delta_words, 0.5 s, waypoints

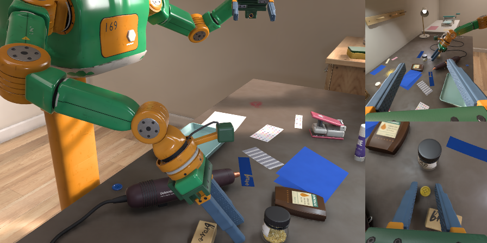R 90 381 438, 60 80 -7, -12 1 -99, 33. L 181 94 885, -12 22 -97, -99 0 12, 80. Camera 398, 0 40 92, 100 0 0

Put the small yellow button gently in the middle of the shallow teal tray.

R down 2 away 1 L right 0 tipaway 0
